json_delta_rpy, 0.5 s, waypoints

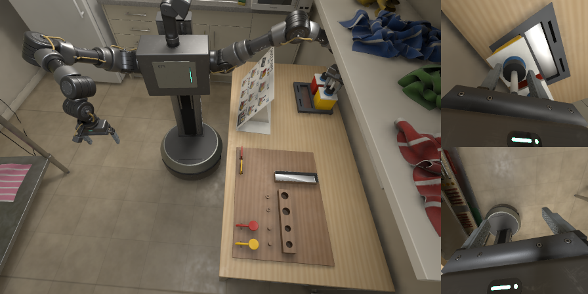R 512 -299 154, 0 0 -100, 0 -100 0, 110. L 189 843 144, 0 0 -100, -77 -63 0, 54. Base. Camera 1076 177 949, -54 4 -84, 5 100 2

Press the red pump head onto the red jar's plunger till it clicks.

{"right": {"position": {"x": -0.1, "y": -0.4, "z": 0.0}}, "left": {"position": {"x": -0.1, "y": 0.1, "z": 34.1}, "rotation": {"roll": -0.1, "pitch": 0.0, "yaw": 67.5}}}
